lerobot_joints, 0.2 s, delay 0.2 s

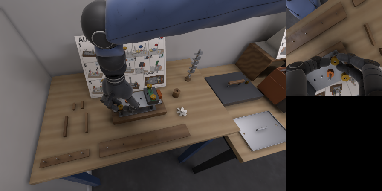R joints 101 17 -113 86 -71 11 114, 838 -25 91, -1 0 -100, 71 71 -1, 15, tips 0 -21 158, 15 16 160, -15 17 160. Torso joints 752. Base. Camera 530 34 588, 53 -28 -80, -42 -91 4
{"j1.pos": 100.5, "j2.pos": 17.0, "j3.pos": -113.2, "j4.pos": 85.9, "j5.pos": -71.1, "j6.pos": 11.3, "j7.pos": 113.8, "grip.pos": 10, "thumb_x.pos": 0.0, "thumb_y.pos": -20.7, "thumb_z.pos": 158.0, "index_x.pos": 15.2, "index_y.pos": 15.9, "index_z.pos": 159.9, "middle_x.pos": -15.2, "middle_y.pos": 16.9, "middle_z.pos": 160.4, "t1.pos": 751.6, "forward.pos": 0.0, "left.pos": 0.0, "turn_left.pos": 0.0}

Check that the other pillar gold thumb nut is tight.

{"j1.pos": 100.5, "j2.pos": 17.0, "j3.pos": -113.1, "j4.pos": 85.9, "j5.pos": -71.0, "j6.pos": 11.3, "j7.pos": 114.0, "grip.pos": 15, "thumb_x.pos": 0.0, "thumb_y.pos": -23.0, "thumb_z.pos": 157.9, "index_x.pos": 15.2, "index_y.pos": 22.2, "index_z.pos": 159.4, "middle_x.pos": -15.2, "middle_y.pos": 22.2, "middle_z.pos": 159.6, "t1.pos": 751.6, "forward.pos": 0.0, "left.pos": 0.0, "turn_left.pos": 0.0}
